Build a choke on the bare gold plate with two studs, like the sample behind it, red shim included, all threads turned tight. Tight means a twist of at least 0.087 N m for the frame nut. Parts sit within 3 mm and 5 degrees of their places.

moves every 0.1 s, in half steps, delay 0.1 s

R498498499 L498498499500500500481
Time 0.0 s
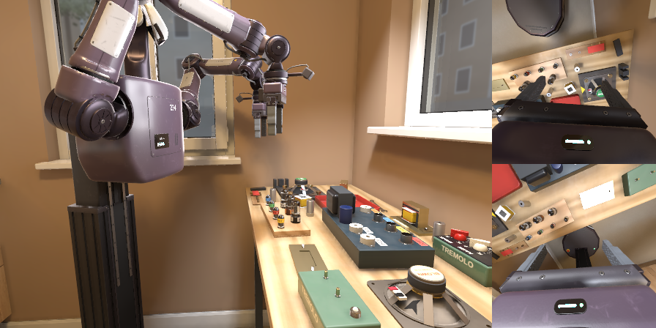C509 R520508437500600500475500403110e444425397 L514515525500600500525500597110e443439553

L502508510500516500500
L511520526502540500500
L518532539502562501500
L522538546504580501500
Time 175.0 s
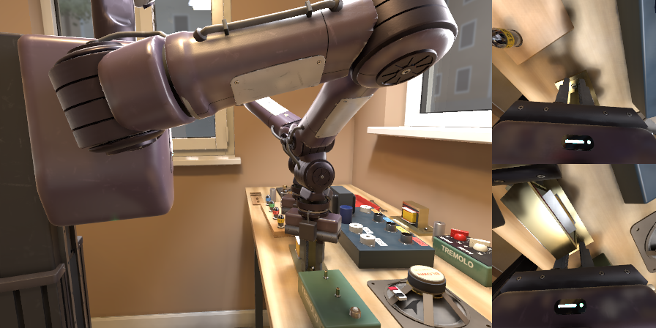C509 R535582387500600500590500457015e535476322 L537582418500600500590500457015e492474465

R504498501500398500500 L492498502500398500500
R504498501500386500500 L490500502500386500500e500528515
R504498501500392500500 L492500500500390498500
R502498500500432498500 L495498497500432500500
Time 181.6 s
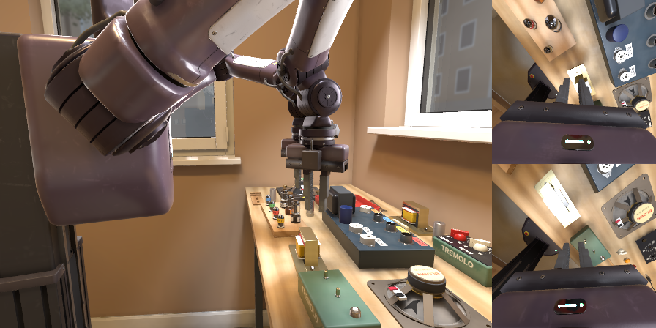C509 R534544380500600500586500449017e523453309 L537544426500600500586500448017e479453469

done
